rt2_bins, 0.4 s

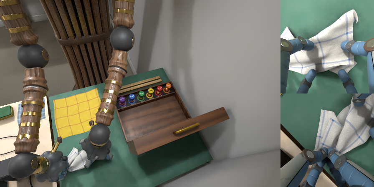R 679 -285 40, 0 14 -99, 98 18 3, 0, tips 0 -7 180, 8 3 183, -6 12 179, -13 1 179. L 662 -127 27, 2 -22 -98, -72 67 -16, 87, tips 0 54 179, 53 0 179, 0 -53 179, -53 -1 179. Camera 839 -25 922, -43 25 -87, 35 93 9

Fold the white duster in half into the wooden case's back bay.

0 128 128 128 128 128 128 255 128 128 128 128 128 128 128 128 128 128 128 128 131 132 127 128 128 128 161 128 123 128 122 128 128 128 135 128 133 127 128
